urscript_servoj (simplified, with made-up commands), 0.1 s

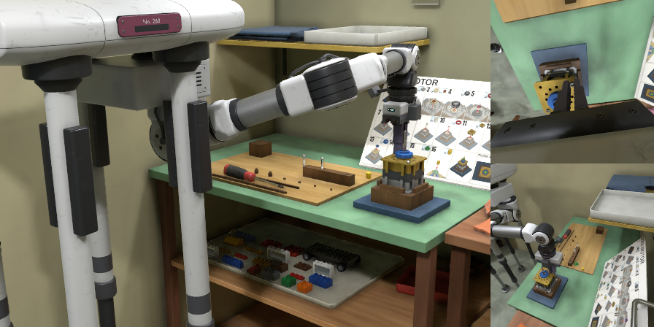R joints 80 110 -90 89 -70 90 97, 696 -299 919, 1 0 -100, 100 4 1, 8. Torso joints 522. Base. Camera -696 -983 1309, 73 62 -27, 64 -77 -2
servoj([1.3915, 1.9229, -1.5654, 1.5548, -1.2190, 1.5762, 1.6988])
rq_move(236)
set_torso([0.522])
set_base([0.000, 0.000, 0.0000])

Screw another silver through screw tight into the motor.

servoj([1.3905, 1.9249, -1.5657, 1.5532, -1.2184, 1.5780, 2.2049])
rq_move(254)
set_torso([0.521])
set_base([0.000, 0.000, -0.0002])
